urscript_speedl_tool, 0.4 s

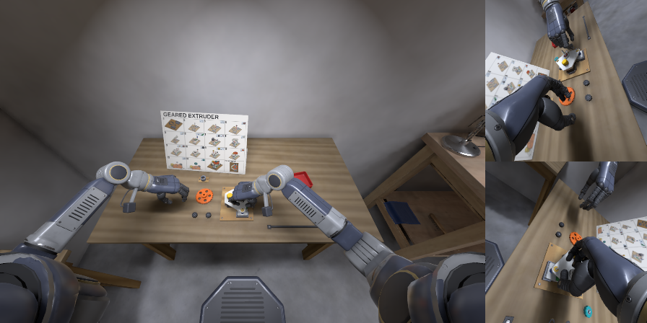R 1 642 305, 0 100 0, -99 0 17, 10, tips 17 29 107, 18 65 108, 6 43 74, -10 40 65, -22 39 62. L -258 606 312, 1 100 0, -94 1 -35, 36, tips 15 -21 124, 23 -72 125, 6 -73 125, -10 -40 66, -22 -39 60. Base. Head 0 50. Camera 733, 0 77 64, 100 0 0

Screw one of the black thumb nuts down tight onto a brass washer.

speedl(in_tool([-0.075, -0.161, -0.035, 0.00, 0.00, 0.11]), a=5) # right
rq_move(229) # right
set_thumb([0.000, 0.000, 0.000]) # right
set_index([0.000, 0.000, 0.000]) # right
set_middle([0.000, 0.000, 0.000]) # right
set_ring([0.000, 0.000, 0.000]) # right
set_little([0.001, 0.000, -0.003]) # right
speedl(in_tool([0.056, -0.113, 0.083, 0.00, 0.00, 0.00]), a=5) # left
rq_move(159) # left
set_thumb([0.000, 0.000, 0.000]) # left
set_index([0.000, 0.000, 0.000]) # left
set_middle([0.000, 0.000, 0.000]) # left
set_ring([0.000, 0.000, 0.000]) # left
set_little([0.000, 0.000, 0.000]) # left
set_base([0.000, 0.000, 0.000])
set_head([0.00, 0.00])
